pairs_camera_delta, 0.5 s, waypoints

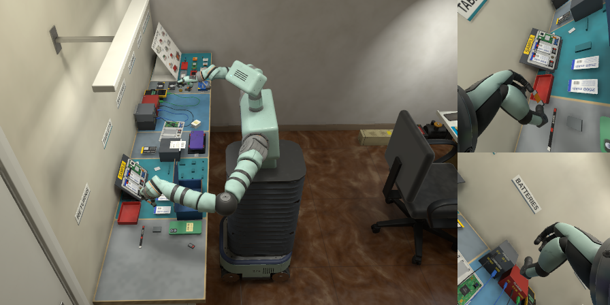R -269 -362 2189, -56 59 58, -82 -30 -49, 19, tips 14 17 91, 14 61 92, 6 37 62. L -354 223 1695, 0 76 65, 77 42 -48, 21, tips 14 -16 91, 14 -61 92, 5 -38 53. Base. Camera 1450, 0 -75 -66

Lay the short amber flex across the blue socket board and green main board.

R: position x=-1 y=+0 z=+0 grip=+1 thumb thumb_x=+0 thumb_y=+0 thumb_z=+0 index index_x=+0 index_y=+0 index_z=+0 middle middle_x=+0 middle_y=+0 middle_z=+0 | L: position x=-2 y=-44 z=+1 rotation rx=+0.3 ry=-3.1 rz=-2.5 grip=-15 thumb thumb_x=+0 thumb_y=-3 thumb_z=-1 index index_x=+1 index_y=+5 index_z=-1 middle middle_x=+0 middle_y=+0 middle_z=+0 | base forward=+0 left=+0 turn_left=+0.0
